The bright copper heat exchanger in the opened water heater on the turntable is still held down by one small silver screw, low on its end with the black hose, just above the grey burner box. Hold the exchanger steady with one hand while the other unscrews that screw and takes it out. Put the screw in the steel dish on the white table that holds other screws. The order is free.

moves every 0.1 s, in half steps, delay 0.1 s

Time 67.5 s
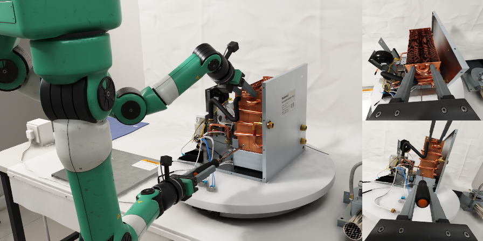C518 R513630535561500579579498439027e457620429 L547587570551558564579500438041e462576518

R500498502591500617500
R500500500593500618500
R500500500593500618500
R500500500593502618500
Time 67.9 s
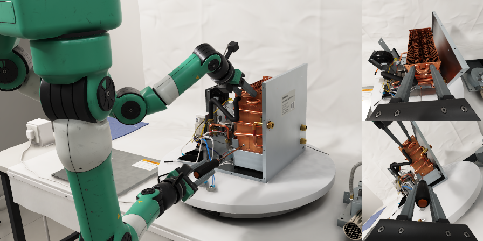C518 R513630536561500579560564453027e457620429 L547587570551558564579500438041e462576518

R500500502591500617500
R500500502591500617500
R500500502591500617500
R502500500593500618500
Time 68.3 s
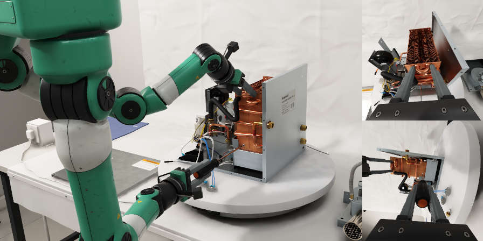C518 R513630536562500579495600504027e457620430 L547587570551558564579500438041e462576518

R500500500593500618500
R500500500593500618500
R500500500591500617500
R500500500591500617500
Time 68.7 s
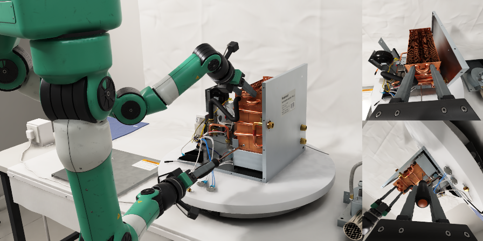C518 R513630535562500579438562548027e457620430 L547587570551558564579500438041e462576518

R500500500591500615500
R500498502593500616500
R500498502593500616500
R502498502593500618500
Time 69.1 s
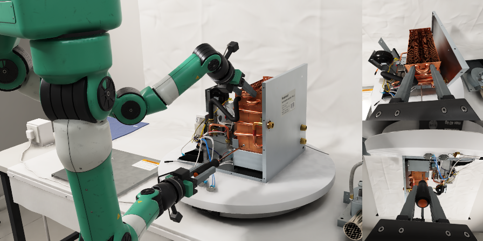C518 R513630535562500579422495562027e457620429 L547587570551558564579500438041e462576518

R502500500593500618500
R502500500588500611500
R501500504564500581500
R505500507536500545500
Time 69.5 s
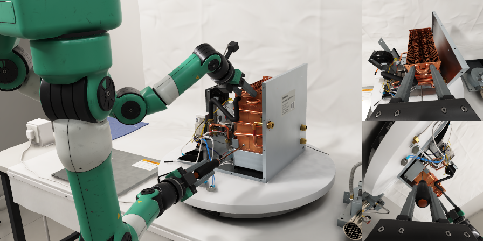C518 R513630535562500578457417534027e457619430 L547587570551558564579500438041e462576518

R509500511
R510500514498500498500
R509498511473500464500
R507498511443500428500
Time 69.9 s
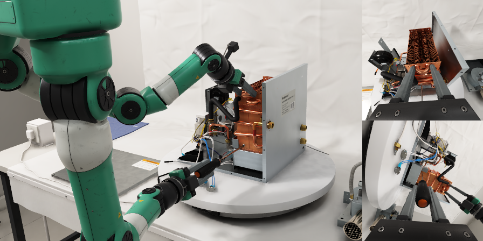C518 R514631536562500578474406520027e457619431 L547587570551557564579500438041e462576518

R507498509421500398500
R507498509411500385500
R507498511407500382500
R507496511405500380500
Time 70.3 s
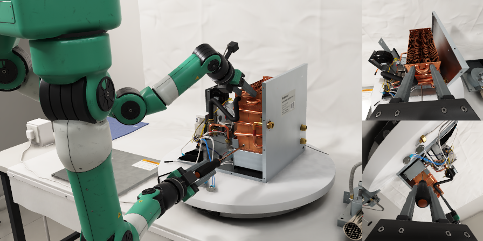C518 R514631536562500579439438548027e457619431 L547587570551557564579500438041e462576518

R507496511404500378500
R507494509404500378500
R505494509404500378500
R505496509406498378500
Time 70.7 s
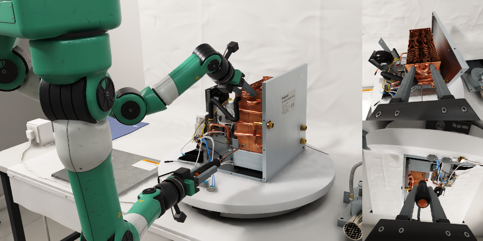C518 R514631536562500579422515561028e457619431 L547587570551557564579500438041e462576518

R505496509406498376500
R505496511406498378500
R503496510404498378500
R503496510404498378500
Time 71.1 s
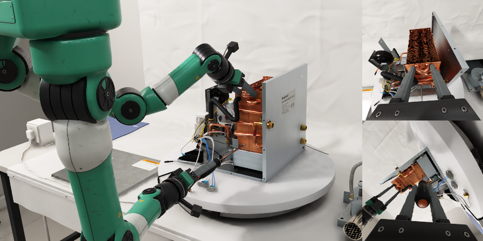C518 R514631536562500578457583535029e457619431 L547587570551557564579500438041e462576518

R503498508404498378500
R505500509404498378500
R505500509403500380500
R505500509403500380500
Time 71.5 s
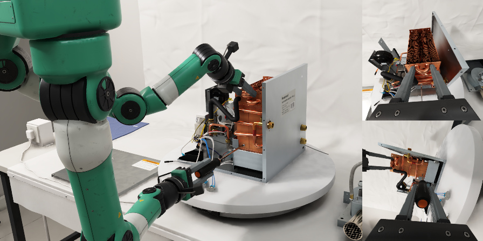C518 R514630537562500579519597485029e457619431 L547587570551557564579500438041e462576518

R505500509403500380500
R505500507404500378500
R505500507404500378500
R505500507404500378500
